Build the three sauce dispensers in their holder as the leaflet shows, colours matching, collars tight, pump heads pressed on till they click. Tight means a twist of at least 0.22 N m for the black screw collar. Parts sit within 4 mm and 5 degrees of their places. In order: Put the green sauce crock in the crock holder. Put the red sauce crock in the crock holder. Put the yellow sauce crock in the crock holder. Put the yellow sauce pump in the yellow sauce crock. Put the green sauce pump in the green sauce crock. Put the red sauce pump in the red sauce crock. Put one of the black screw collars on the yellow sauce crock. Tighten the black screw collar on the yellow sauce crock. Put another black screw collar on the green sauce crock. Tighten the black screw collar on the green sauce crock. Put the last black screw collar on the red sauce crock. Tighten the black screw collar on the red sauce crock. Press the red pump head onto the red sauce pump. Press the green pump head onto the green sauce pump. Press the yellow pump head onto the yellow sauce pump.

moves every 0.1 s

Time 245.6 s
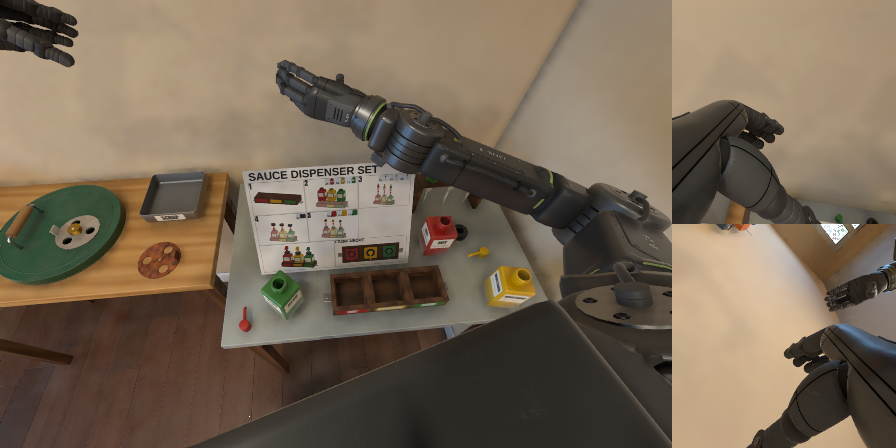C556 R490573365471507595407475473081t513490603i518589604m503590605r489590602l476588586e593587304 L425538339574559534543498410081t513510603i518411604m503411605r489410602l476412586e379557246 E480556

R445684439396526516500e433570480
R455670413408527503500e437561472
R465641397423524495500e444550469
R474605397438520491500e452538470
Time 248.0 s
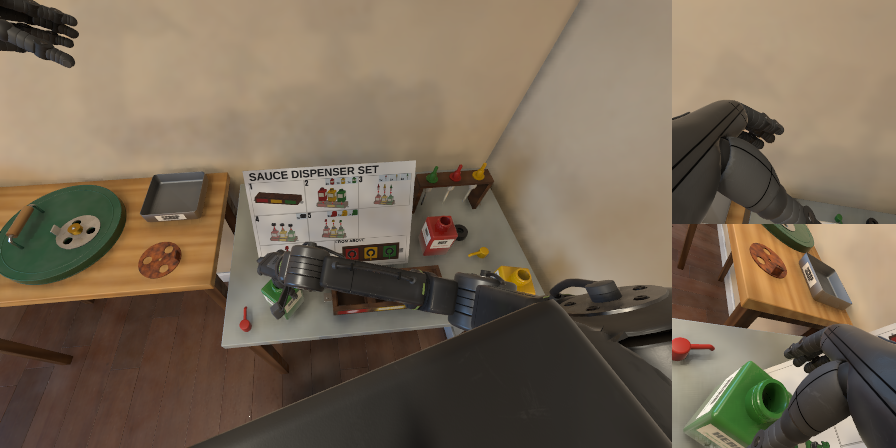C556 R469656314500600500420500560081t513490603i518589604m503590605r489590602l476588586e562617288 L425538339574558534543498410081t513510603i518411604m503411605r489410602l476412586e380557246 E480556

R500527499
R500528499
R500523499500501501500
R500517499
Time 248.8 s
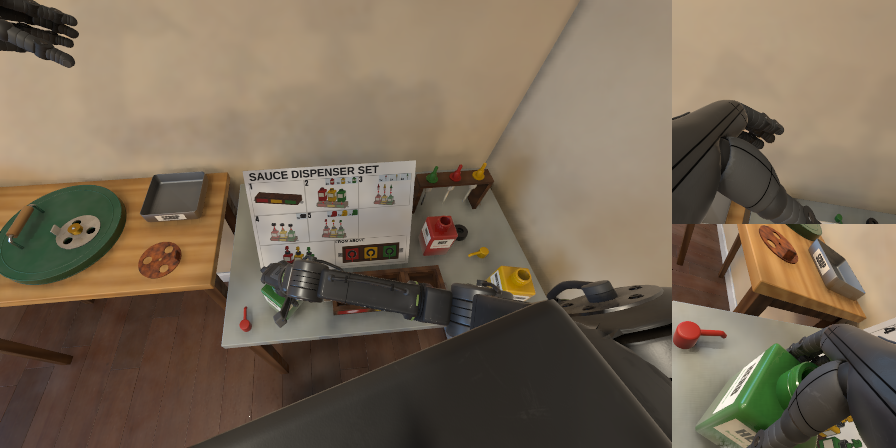C556 R468667314500600500421500561081t513490603i518589604m503590605r489590602l476588586e561619285 L425538339574558534543498410081t513510603i518411604m503411605r489410602l476412586e380557246 E480556

hold
Rt500502501i500498501m500497500r500497500l500498501
Rt500508501i500492501m500492500r500492500l500494503
Rt500511501i500488501m500488500r500488500l500492504
Rt500512500i500488500m500488500r500488500
Rt500505501i500500501m500501500r500496500
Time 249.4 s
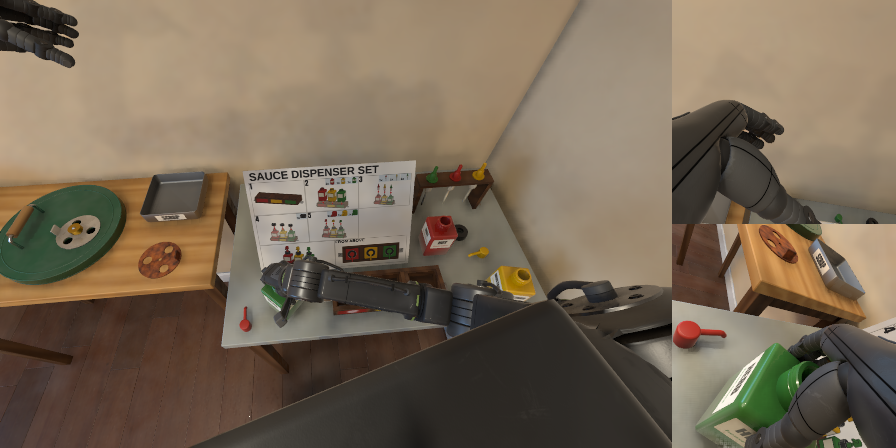C556 R468667314500600500421500561068t513499604i518579605m503579605r490579602l476581589e561619285 L425538339574558534543498410081t513510603i518411604m503411605r489410602l476412586e380557246 E480556

Rt500516502i500495502m500500501r500498500
Rt501530500i500488502m500496500r500498500
Rt501534498i499482501m500493500r500496500
Rt501534497i499481500m500492500r500495500l501498501
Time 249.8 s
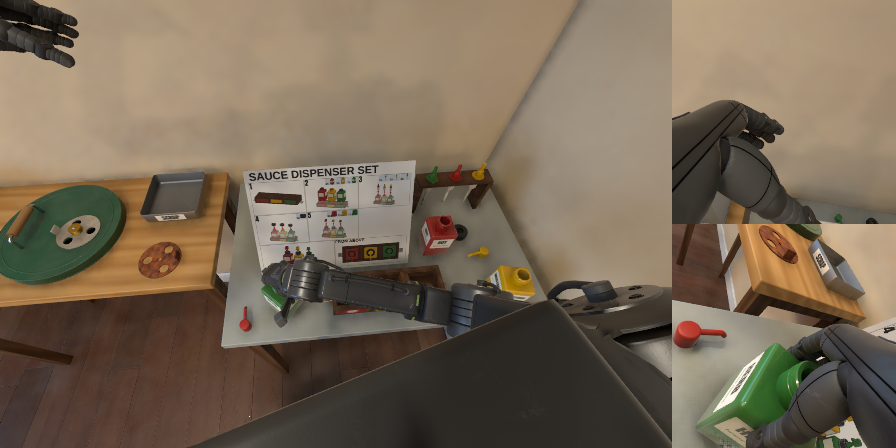C556 R468667314500600500421500561065t513501605i517579606m503579606r489579602l476580590e561619285 L425538339574558534543498410081t513510603i518411604m503411605r489410602l476412586e379557246 E480556

Rl501497501
Rr500494500l501500500
Ri500483500m500493499l500499500
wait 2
R503493501500499500500t500533497l500497501
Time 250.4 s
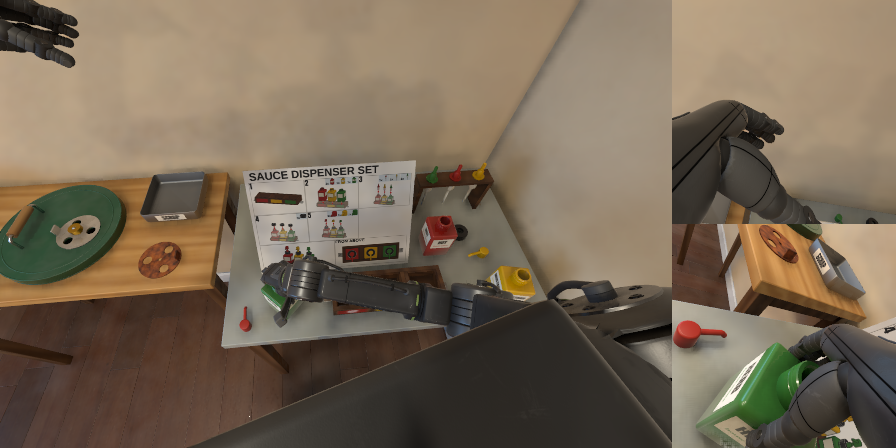C556 R468667314500600500421500561065t514501605i517579606m503579605r489579602l476580589e561619285 L425538339574558534543498410081t513510603i518411604m503411605r489410602l476412586e380557246 E480556

R506485503500498500500
R513473508500495500500
R521462513500492501500
R531451520500489500500
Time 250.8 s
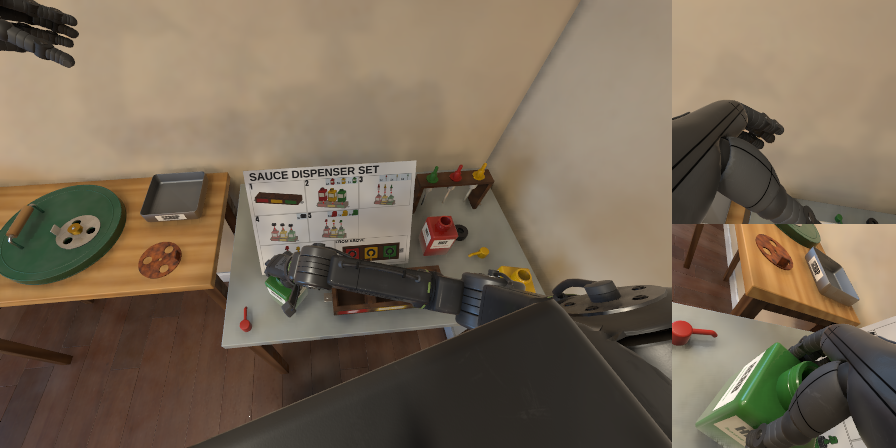C556 R473659317500600500417500556065t514501605i517579606m503579605r489579602l476579590e565616288 L425538339574558534543498410081t513510603i518411604m503411605r489410602l476412586e380557246 E480556

R539444526500486500500
R545441530500484500500e545456537
R548440532500483500500t498532497r501494500l500499501
R549440532500482500500
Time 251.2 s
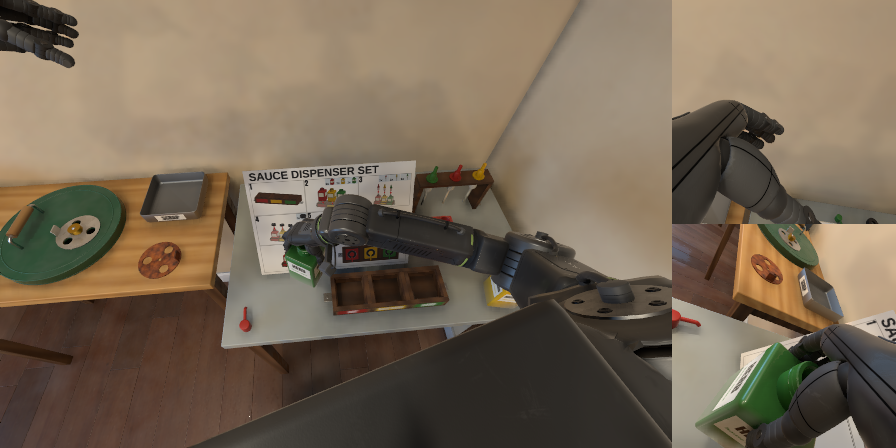C556 R487640327500600500409500541065t513501605i517579606m503579605r489579602l476580590e579604299 L425538339574558534543498410081t513510603i518411604m503411605r489410602l476412586e379557246 E480556

R549441532500482500500
R545446529500484500500
R539451525500486500500
R530462519499489500500
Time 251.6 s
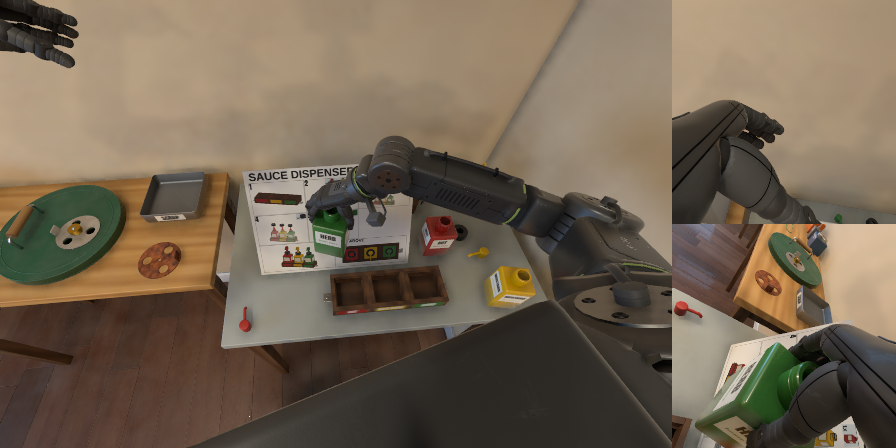C556 R501623336500600500403500523065t513501605i517579606m503579605r489579602l476580590e592588304 L425538339574558534543498410081t513510603i518411604m503411605r489410602l476412586e379557245 E480556

R521472514499492500500
R512484508
R506492503500498500500
R502496500
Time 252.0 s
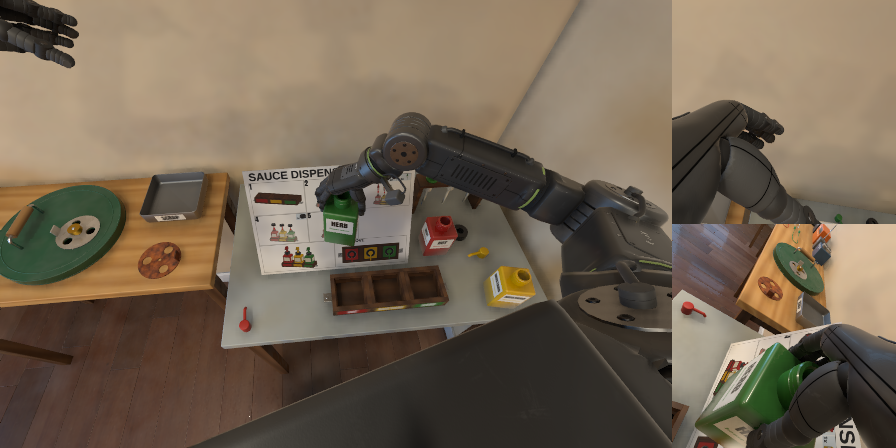C556 R506618339500600499402500518065t513501605i517579606m503579605r489579602l476580590e595583305 L425538339574558534543498410081t513510603i518411604m503411605r489410602l476412586e379557245 E480556

hold
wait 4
R499498498
hold
hold
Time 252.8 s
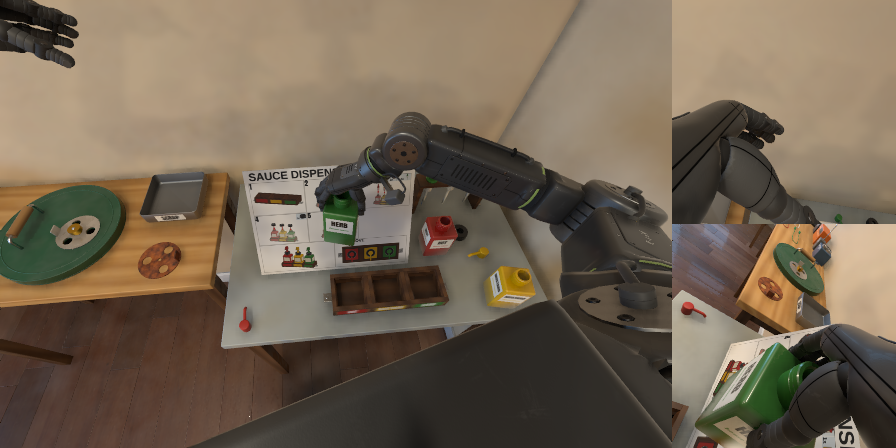C556 R505618339500600499402500518065t513501605i517579606m503579605r489579602l476580590e595583305 L425538339574558534543498410081t513510603i518411604m503411605r489410602l476412586e379557245 E480556

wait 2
R501499498
R504502498500499500500t497532496m501493500l501498501
R508507497500498500500e503507493
R515514496500496500500e506513486
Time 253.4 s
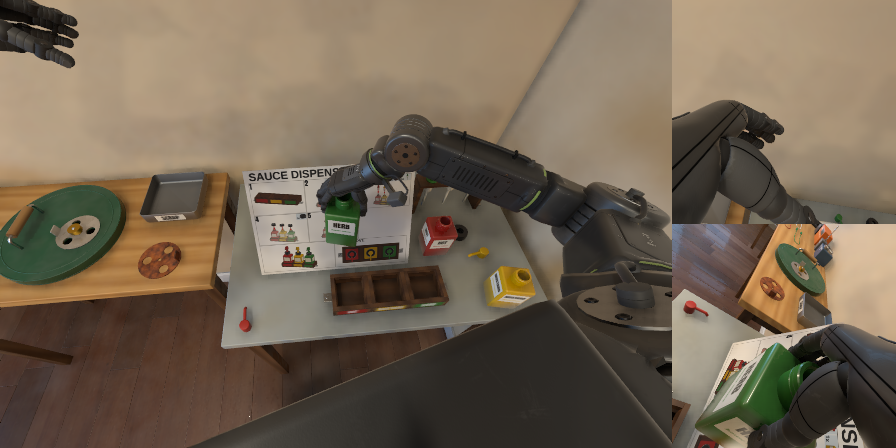C556 R507620339500600499401500516065t512501605i517578606m504579605r490579602l476580590e596583304 L425538339574558534543498410081t513510603i518411604m503411605r489410602l476412586e379557245 E480556

R522521495500495500500e509517479
R531528493500494500500e513519472
R539533491501493500500e516519465
R547537488501492500500t499532497m500493500r500494501e518517460
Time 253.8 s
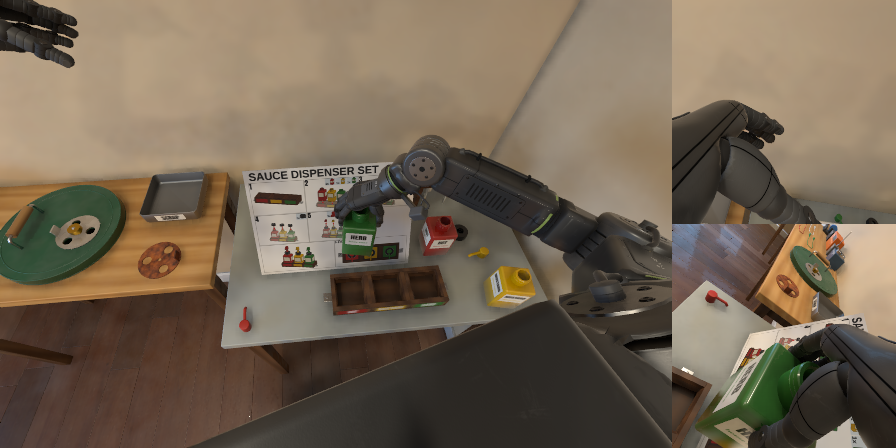C556 R517630337499600500400499509065t512501605i517578606m504579605r490579602l477580590e600589296 L425538339574558534543498410081t513510603i518411604m503411605r489410602l476412586e379557245 E480556

R554539486500492499500e520513457
R560539483500492499500e521509455
R564537481500493499500e521505454
R565534478500493499500e520500455
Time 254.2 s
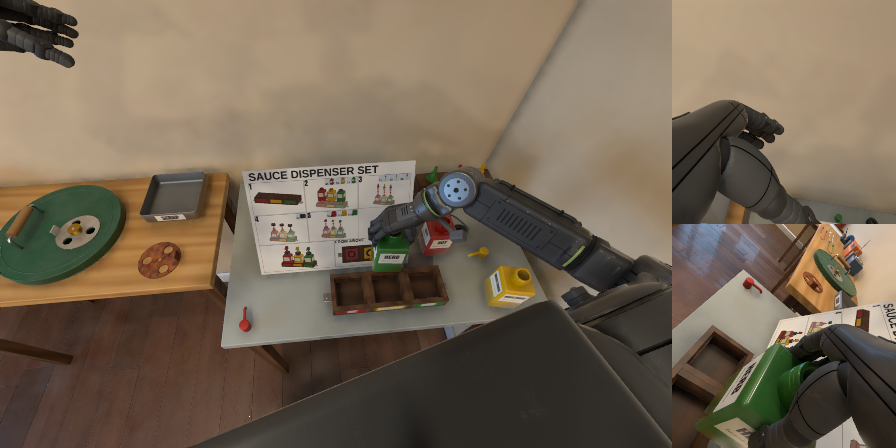C556 R536643332499600500400499500065t512501605i517578606m504579606r489579602l477580590e607592280 L425538339574558534543498410081t513510603i518411604m503411605r489410602l476412586e379557246 E480556

R564529477500493499500t500532497r501495500e518496459
R560523478500494499500e516493464
R553517480500495499500e513492471
R543512483500496499500
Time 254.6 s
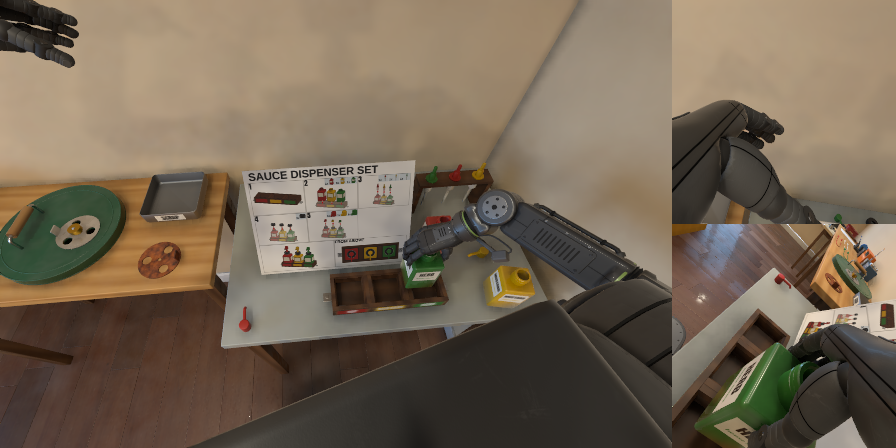C556 R556651325499600500400499494065t512501605i518578606m504579606r490579602l477580590e613591267 L425538339574558534543498410081t513510603i518411604m503411605r489410602l476412586e379557246 E480556

R530507487500497499500
R516503493500498499500
hold
Rt501532497l500498501
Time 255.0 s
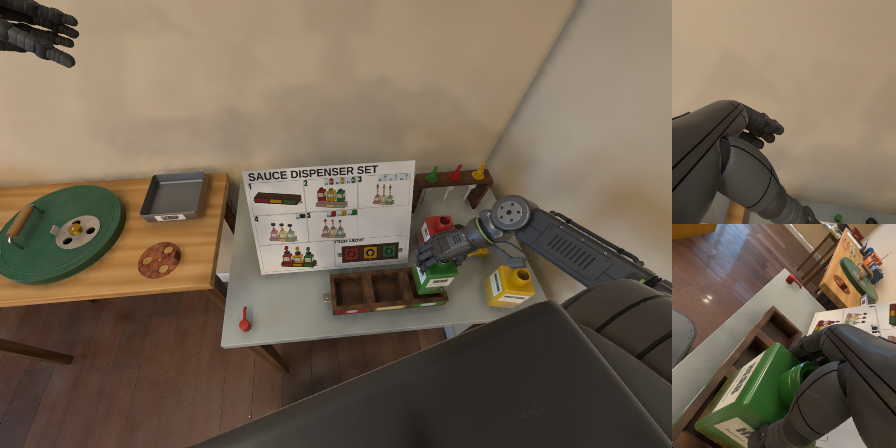C556 R562653323500600500400500491065t512501605i518578606m504579606r490579602l477580590e614589263 L425538339574558534543498410081t513510603i518411604m503411605r489410602l476412586e379557246 E480556

R500498499
hold
hold
R500499498
R499502498501500500500
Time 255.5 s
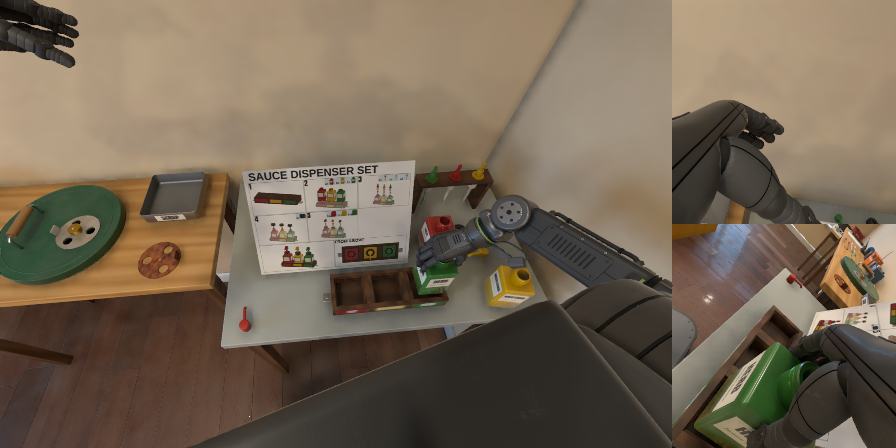C556 R562653323500600500400500491065t513501605i518578606m504579606r490579602l476580590e615589263 L425538339574558534543498410081t513510603i518411604m503411605r489410602l476412586e379557246 E480556

R498506498
R498510498502500500500
R498514498
R499518498
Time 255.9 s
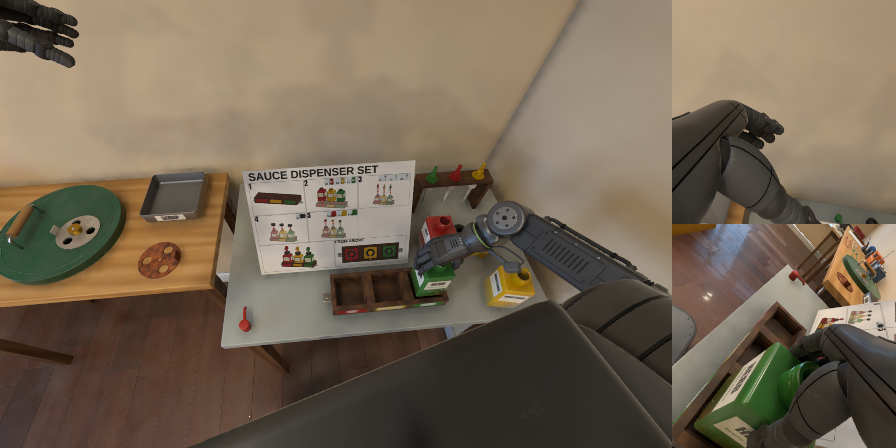C556 R561657323500600501400500491065t513501605i518578606m504579606r490579602l476580590e614591263 L425538339574558534543498410081t513510603i518411604m503411605r489410602l476412586e379557246 E480556

R499520498
R500520498
R500517498501500500500
R500512498
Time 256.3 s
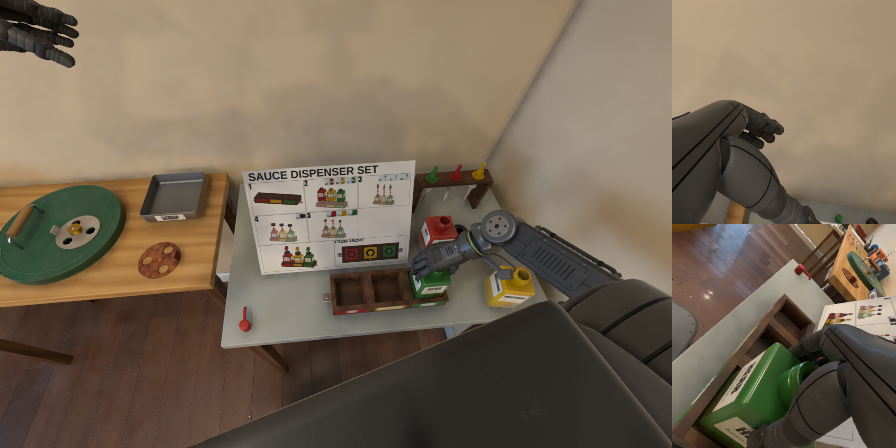C556 R561664322500600502400500491065t513501605i518578606m504579606r490579602l476580590e611594262 L425538339574558534543498410081t513510603i518411604m503411605r489410602l476412586e379557246 E480556

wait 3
R499499499
hold
hold
R500500499t500516500i500492501m500496500r500497500l500499500
Rt500501500i500500501m500500501r500500501l500501500
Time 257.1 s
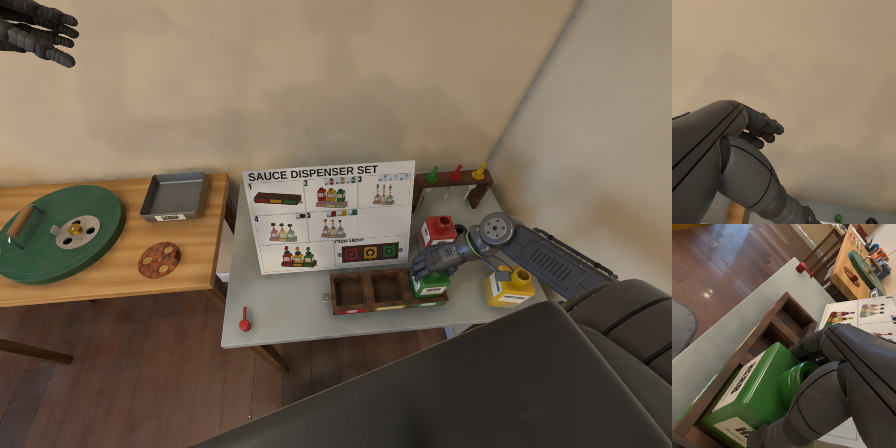C556 R561665323500600502400500491065t513501605i518578606m504579606r490579602l476580590e610595263 L425538339574558534543498410081t513510603i518411604m503411605r489410602l476412586e379557246 E480556

Rt500499500i500501500m500501500r500501500
Rt500499500i500501500m500502500r500502500l500502499
Rt500499501i500501500m500503500r500503500l500503499
R500498499t500499501i500503500m500503500r500503500
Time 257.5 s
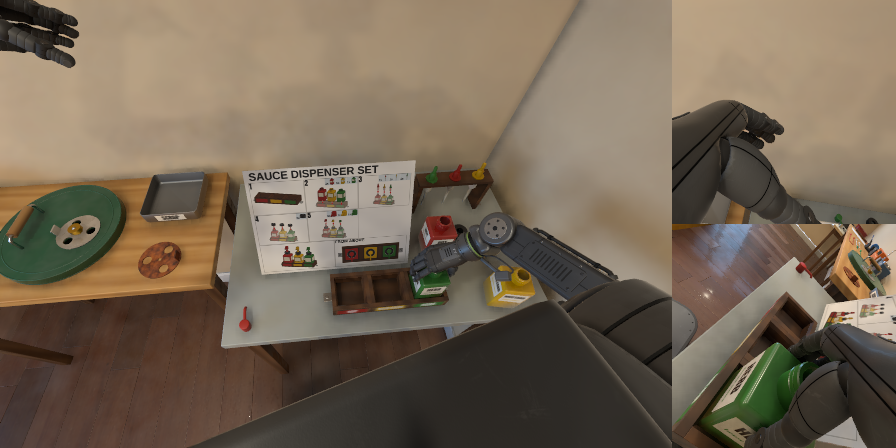C556 R561665323500600502400500491072t513497605i518582606m504581606r490581603l477582589e610595263 L425538339574558534543498410081t513510603i518411604m503411605r489410602l476412586e379557246 E480556

R500492499t500492499i500505500m500508500r500509500l500507496
R500484500t500492498i500506499
R502473505502500500500t500493497i500507497m500506499
R506465512505500500500t500497499i500504499
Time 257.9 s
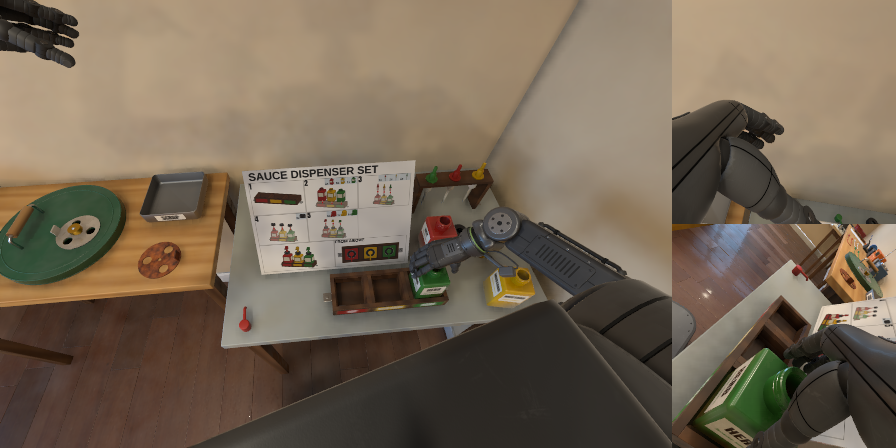C556 R562660324500600503400500491081t513489603i518589604m503589606r490589603l477588586e612593263 L425538339574558534543498410081t513510603i518411604m503411605r489410602l476412586e379557246 E480556

R511464526510501501500t499500500i500501500
R517469540515501501500
R523480553520501502500
R526490561523501502500t500501500
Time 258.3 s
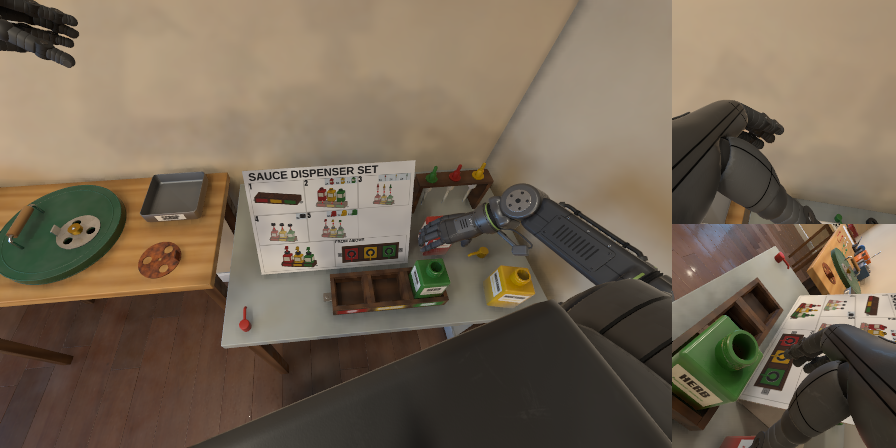C556 R567650338498598521400500492081t512489603i518588605m503590605r490590603l477588585e614590265 L425538339574558534543498410081t513510603i518411604m503411605r489410602l476412586e379557246 E480556

R525499558522502502500
R521506550519502501500
R514510535514501500500
R508511521509501500500
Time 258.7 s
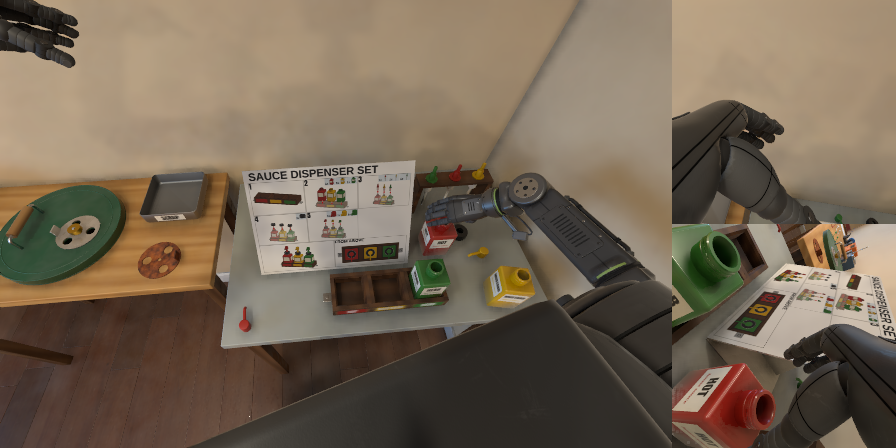C556 R574652355497592540400500494081t512490603i518588605m503590605r490590603l477588585e609595269 L425538339574558534543498410081t513510603i518411604m503411605r489410602l476412586e379557246 E480556

R504508509
hold
hold
hold
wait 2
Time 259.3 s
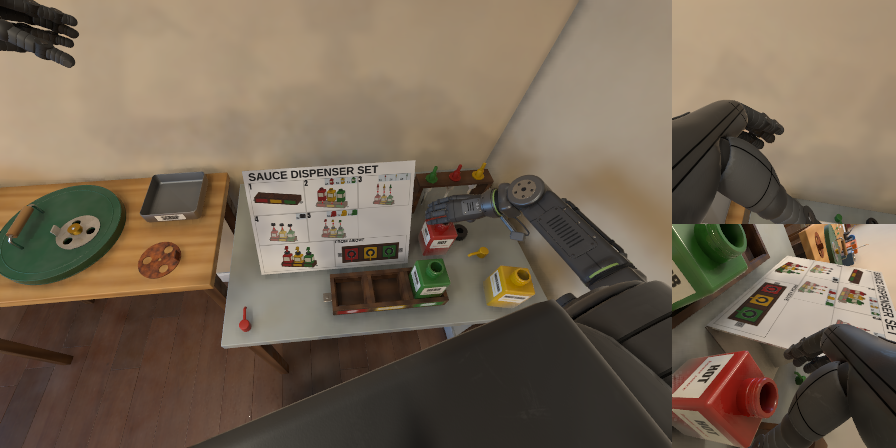C556 R575654356498591542400500494081t512489603i518588605m503590605r490590603l477588585e608597270 L425538339574558534543498410081t513510603i518411604m503411605r489410602l476412586e379557246 E480556

hold
hold
R500499499
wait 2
R500500499
R500503499
R500508499501500500500
R499516499
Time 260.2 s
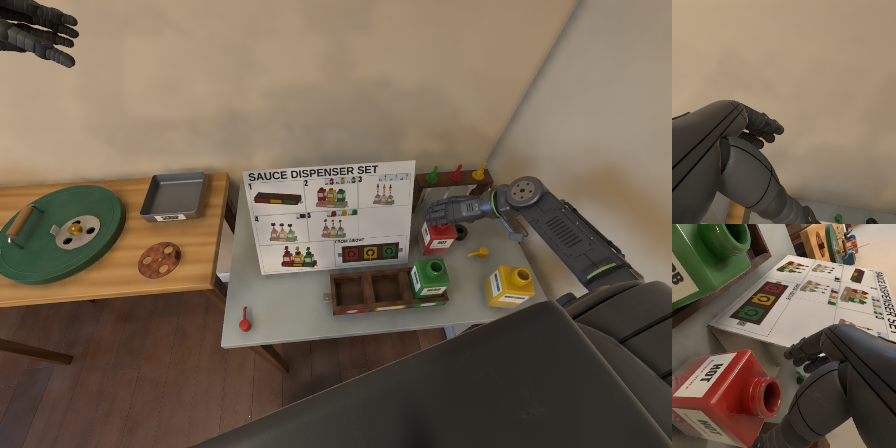C556 R575655356497591542400500494081t512489603i518588605m503590605r490590603l477588585e607597271 L425538339574558534543498410081t513510603i518411604m503411605r489410602l476412586e379557246 E480556

R499523499
R499528499
R499528499
R499524499
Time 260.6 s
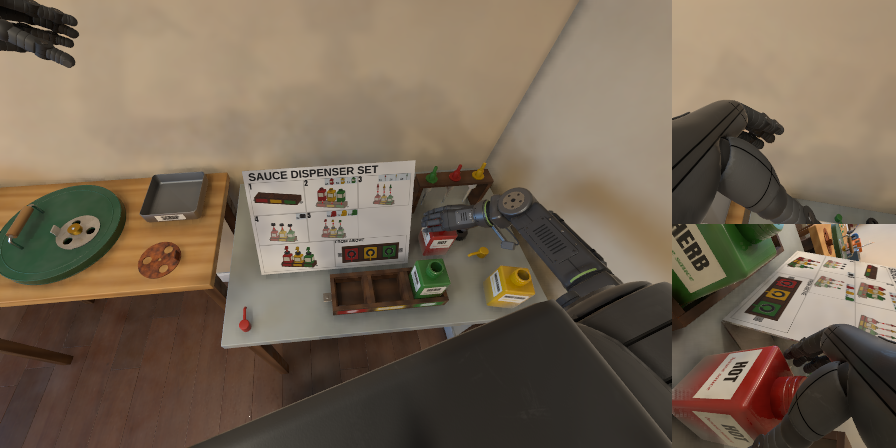C556 R575664357497590543400500494081t512489603i518588605m503590605r490590603l477588585e603601271 L425538339574558534543498410081t513510603i518411604m503411605r489410602l476412586e379557246 E480556

R500517499
R500510499
R500504499501499499500
hold
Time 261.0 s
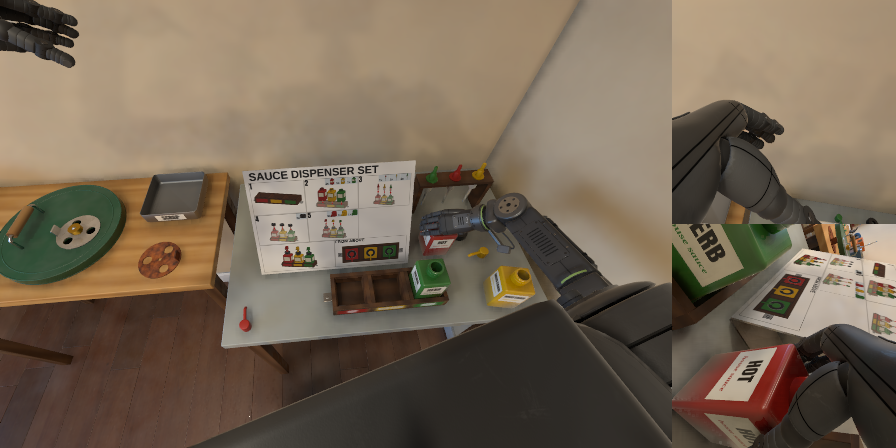C556 R575668357497590543400500494081t512489603i517589604m503590605r490590603l477588585e601603272 L425538339574558534543498410081t513510603i518411604m503411605r489410602l476412586e379557246 E480556

R501500499
R501500499500500500500
hold
hold
Ri501499500
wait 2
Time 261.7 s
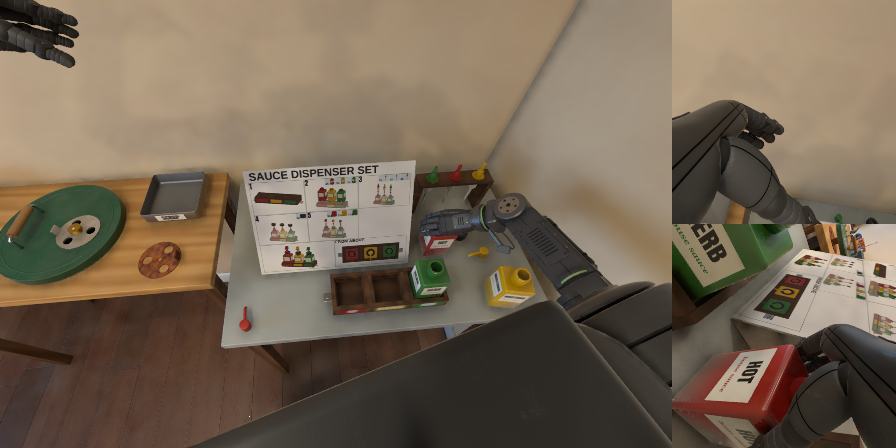C556 R575668357498590543400500494081t512490603i518588604m503590605r490590603l477588585e601603272 L425538339574558534543498410081t513510603i518411604m503411605r489410602l476412586e379557246 E480556

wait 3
Ri501502499
hold
Rt500502501i501500500m500499500
Rt500512501i499500500m500493500r500494500l500496503
Rt500516501m500488500r500489500l500491505
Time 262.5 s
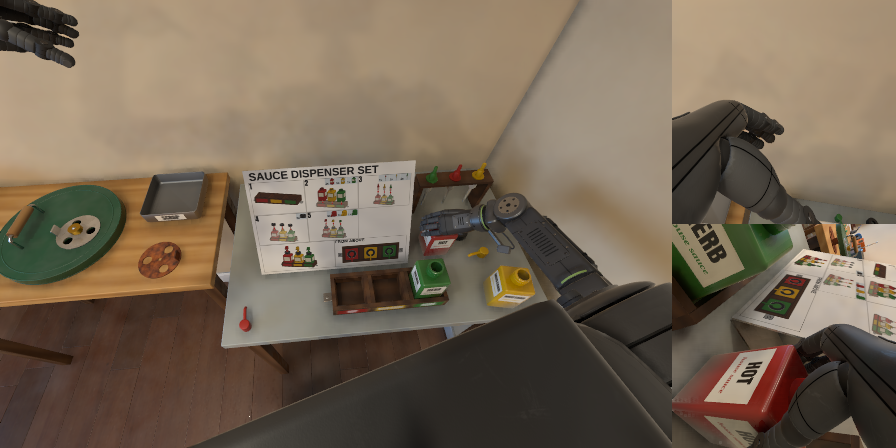C556 R575668357498590543400500494081t512491604i518588605m503588605r490588603l477587586e601603272 L425538339574558534543498410081t513510603i518411604m503411605r489410602l476412586e379557246 E480556

Rt500503501m500488500r500489500
Rt500501501i500498501m500501500r500497499l500497502
Rt501513501i500489503m500501500
Rt501532500i500483504m500498501r499500500
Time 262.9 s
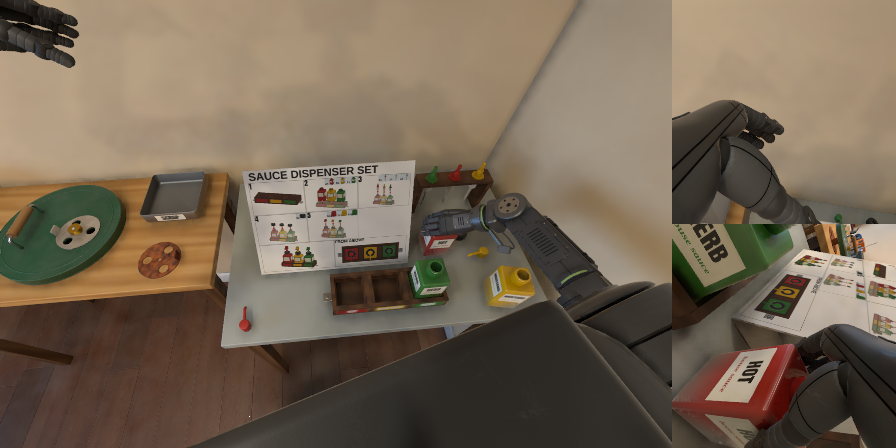C556 R575668357497590543400500494076t512496604i517587605m503582605r490580602l477580590e601603272 L425538339574558534543498410081t513510603i518411604m503411605r489410602l476412586e379557246 E480556

Rt502538497i500481503m500492500r500498500
Rt501533497i500481503
Ri500480503r500497500
Ri500484503
Rt502532497r500498501
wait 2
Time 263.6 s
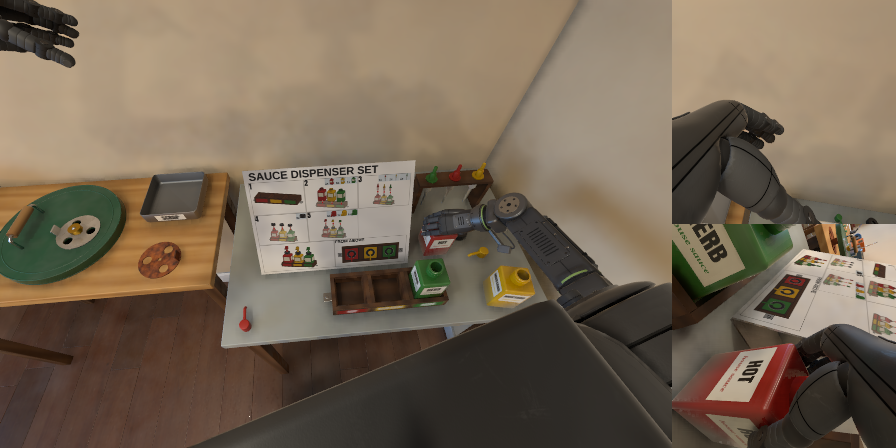C556 R575668357497590543400500494069t512501605i517587605m504579605r489580602l477580590e601603273 L425538339574558534543498410081t513510603i518411604m503411605r489410602l476412586e379557246 E480556

R500493500i500482503r500496500
R500484500
R500467500i500480503
R500451499
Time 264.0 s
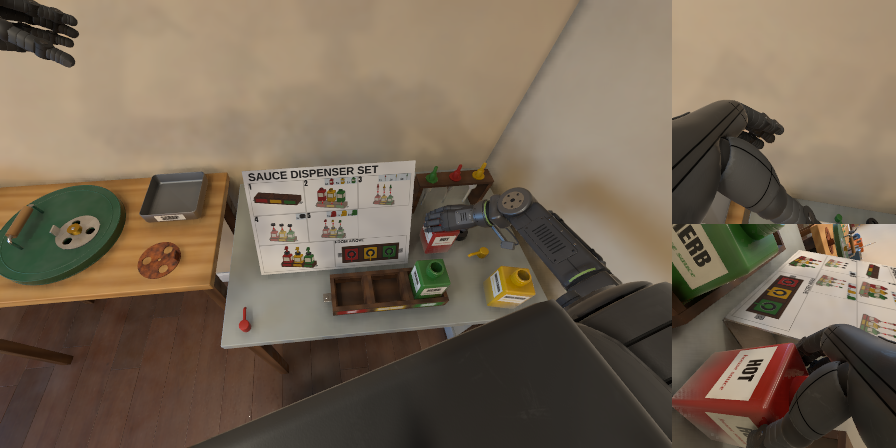C556 R575662356498590543400500494067t513501605i518583606m504579605r490580602l477580590e603601271 L425538339574558534543498410081t513510603i518411604m503411605r489410602l476412586e379557245 E480556

R499436497t500532497i500485502r500497500
R497427496
R491429493e524468497
R483438488
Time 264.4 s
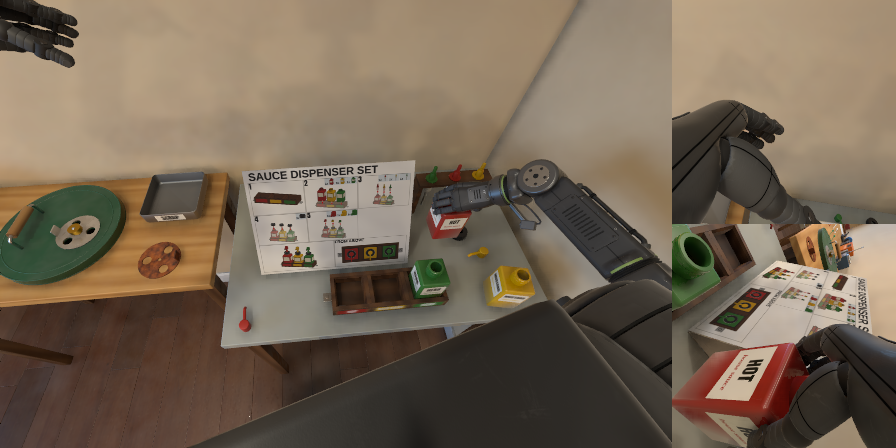C556 R573640356498590543400501494067t513502605i518582606m504580605r490580602l477580590e611592269 L425538339574558534543498410081t513510603i518411604m503411605r489410602l476412586e379557246 E480556

R469454481
R457469473
R445484465
R438494460500499501500
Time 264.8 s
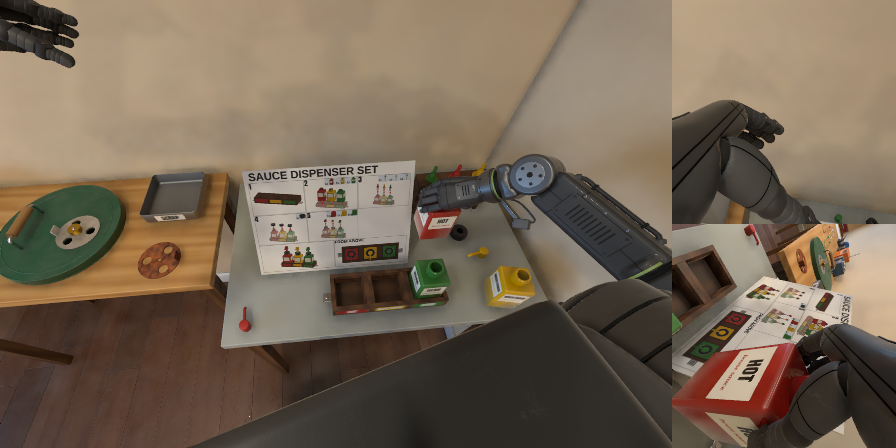C556 R559630347498590543400501494067t513502605i518582606m504580605r490580602l477580590e615588266 L425538339574558534543498410081t513510603i518411604m503411605r489410602l476412586e379557246 E480556

R435503457
R434511457499498501500
R436520458i500487502m500493500
R437527460e474536494
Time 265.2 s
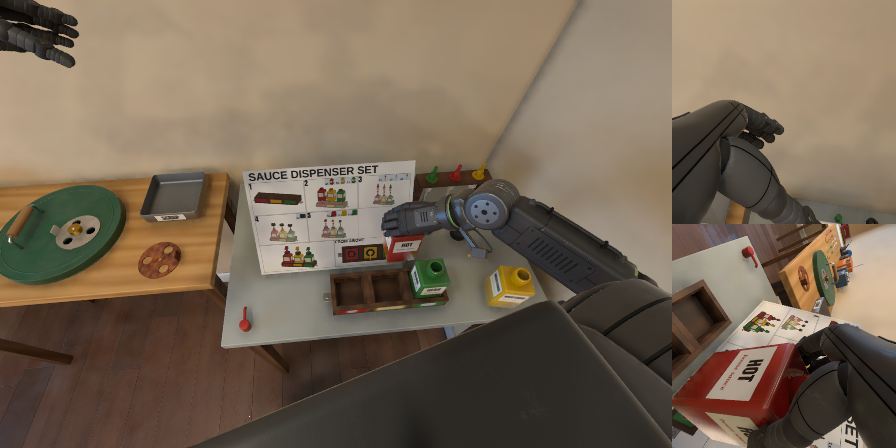C556 R538635334498591542400501493067t513502605i518582606m504580605r490580602l477580590e612592265 L425538339574558534543498410081t513510603i518411604m503411605r489410602l476412586e379557246 E480556

R439532461e466544488
R441535462e461545484
R447534465500498501500e462540483
R455532470
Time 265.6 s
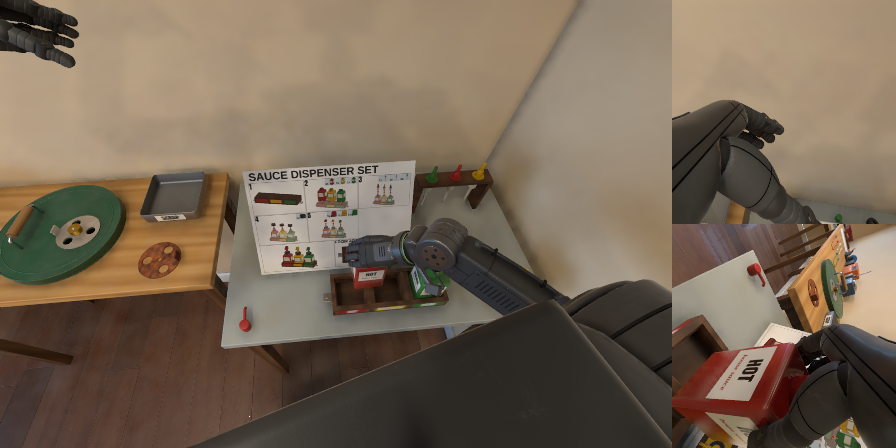C556 R519647322497591542400501492067t513502605i518582606m504580605r490580602l477580590e601606260 L425538339574558534543498410081t513510603i518411604m503411605r489410602l476412586e379557246 E480556

R468526478
R479519486
R490510492
R496504496
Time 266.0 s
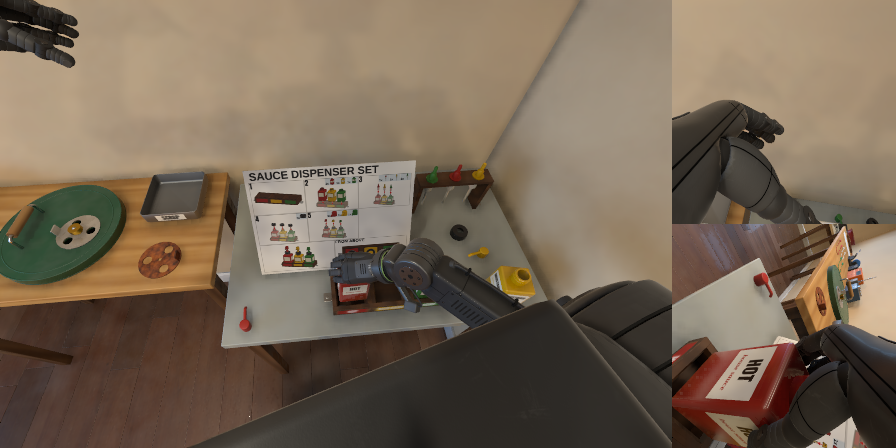C556 R512654318497591542400500491067t513502605i518582606m504580605r490580602l477580590e594612257 L425538339574558534543498410081t513510603i518411604m503411605r489410602l476412586e379557246 E480556

hold
hold
hold
R500500499501501500500
R500502499
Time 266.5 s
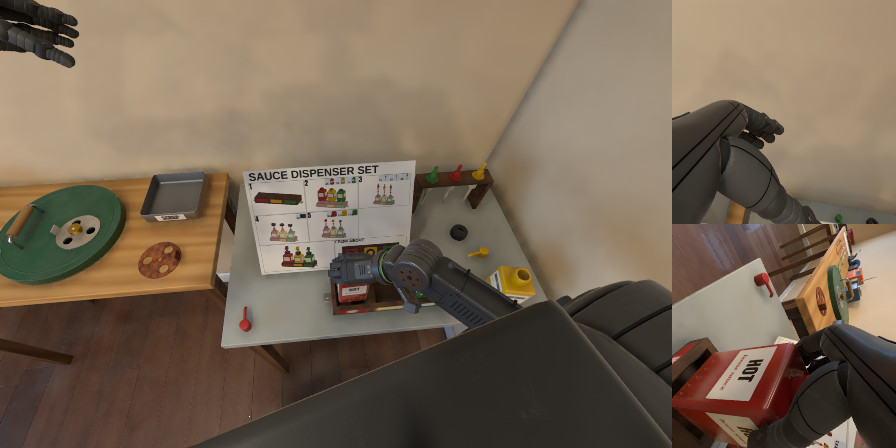C556 R512654318497591542400500491067t513502605i518582606m504580605r490580602l477580590e593613256 L425538339574558534543498410081t513510603i518411604m503411605r489410602l476412586e379557246 E480556

R500506498502502500500
R500510498
R500514498502502500500
R500518498t500532497i500488502
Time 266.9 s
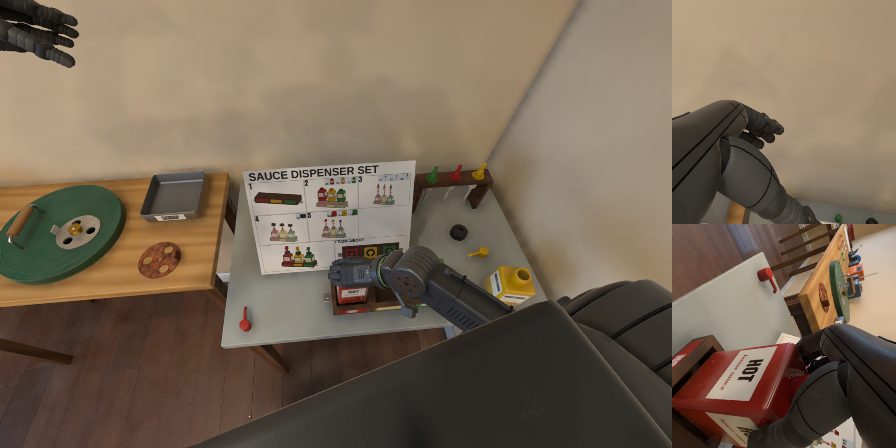C556 R512658318498590544400501494067t513502605i518582606m504580605r490580602l477580590e592613255 L425538339574558534543498410081t513510603i518411604m503411605r489410602l476412586e379557246 E480556

R501520498
R501520498
R501516499
R500511499
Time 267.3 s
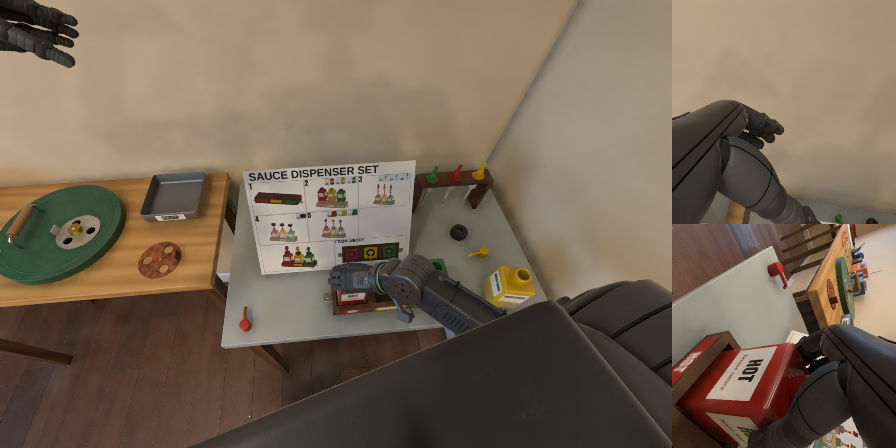C556 R512665318498590544400501494067t512502605i518582606m504580605r490580602l477580590e591614254 L425538339574558534543498410081t513510603i518411604m503411605r489410602l476412586e379557246 E480556

hold
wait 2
R501500499t500524499i500491502m499495500r500497501
R501500499500501501500t500508501i500497501m500498500r500499500l500501500
Rt500499500i500500501m500501500r500501500
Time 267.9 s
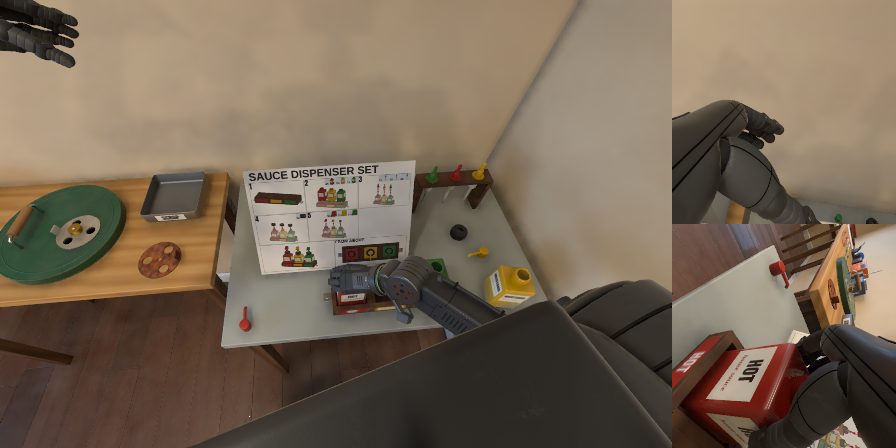C556 R512666318498590544400500494068t512502605i518584606m504580605r490581602l477580590e591614254 L425538339574558534543498410081t513510603i518411604m503411605r489410602l476412586e379557246 E480556

R501500499500500500500t500499500i500500501m500501500
Rt500499500i500499500m500502500r500502500l500502499
R501499499t500499500i500498500m500503500r500503500l500502499
R501493499t501495500i500501500m500506500r500506500l500506497
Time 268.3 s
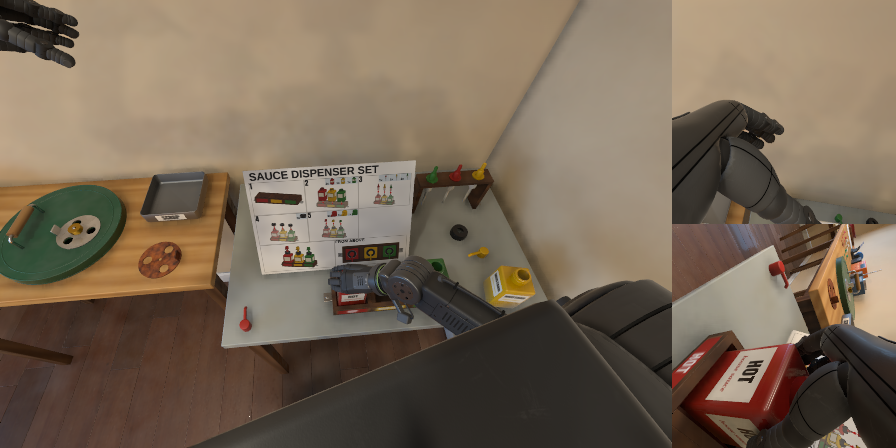C556 R512666318498590544400500494074t512497604i518586605m504582605r490583602l477582589e591614254 L425538339574558534543498410081t513510603i518411604m503411605r489410602l476412586e379557246 E480556

R501484499t501492499i500503499m500508500r500508500l500506497
R501470499t501492498r500505500e503498500
R504459500500502500500t500496499r500503500e505497500
R512453503500506500500e508495498
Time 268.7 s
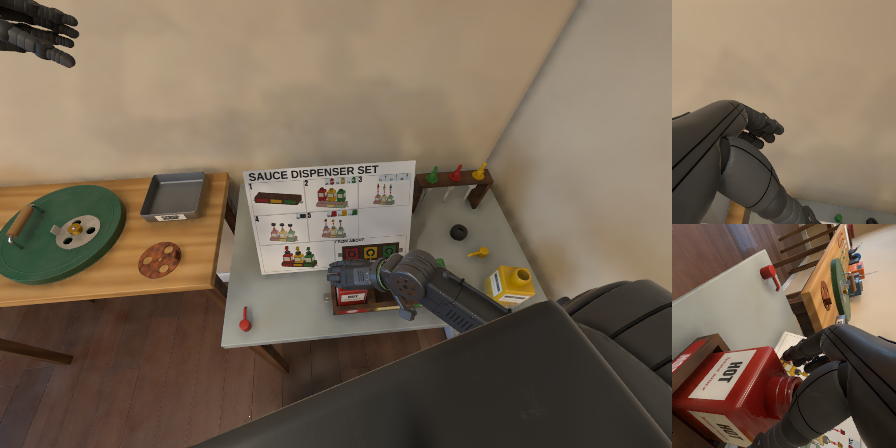C556 R512658318498590544400500495081t513489603i518586605m504590605r490590602l477588586e592614254 L425538339574558534543498410081t513510603i518411604m503411605r489410602l476412586e379557246 E480556

R523455508500511500500e511493495
R538466514500519500500
R551478519500526501500
R562491523500533501500
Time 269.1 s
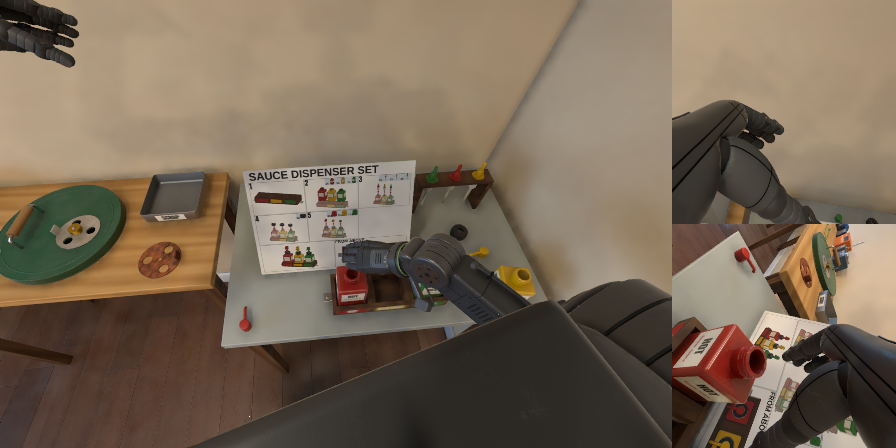C556 R523645322505590543401500513081t512489603i518585605m504590605r490590602l477588586e596611250 L425538339574558534543498410081t513510603i518411604m503411605r489410602l476412586e379557246 E480556

R569498526500536501500e498497468
R572502526500538500500
R574504525500539500500
R575504520500539500500l499500500
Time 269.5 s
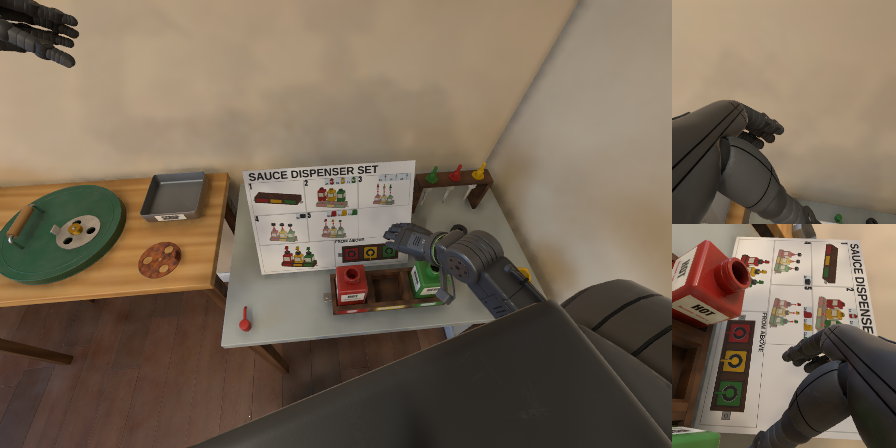C556 R546645331521591537414498552081t512489603i518585605m504590605r490590602l477588586e595610240 L425538339574558534543498410081t513510603i518411604m503411605r489410602l476412586e379557246 E480556

R576505512499539500500
R576504501499539500500e477508473
R576504491499539500500
R576504483500539500500
